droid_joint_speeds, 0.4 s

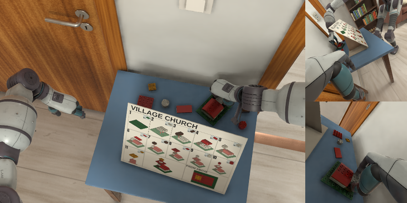R joints 135 61 -123 116 49 -39 43, 721 -259 51, 9 -13 -99, 86 50 2, 13, tips 21 35 153, 23 80 155, 9 56 78. L joints 124 45 -104 63 134 -84 -103, 808 339 96, 1 0 -100, 40 92 0, 50, tips 21 -10 153, 21 -106 155, 9 -54 93. Torso joints 332. Base. Camera 227 138 1449, 37 -8 -93, -28 -96 -2

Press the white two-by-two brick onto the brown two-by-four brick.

[0.02, 0.01, 0.01, 0.02, 0.02, -0.02, -0.01, 1.00, 0.001, 0.000, 0.000, 0.000, 0.001, 0.000, 0.000, 0.000, 0.000, 0.00, 0.01, 0.00, 0.01, 0.00, 0.00, 0.00, 0.58, 0.000, 0.000, 0.000, 0.000, 0.000, 0.000, 0.000, 0.000, 0.000, 0.000, 0.000, 0.000, 0.000]
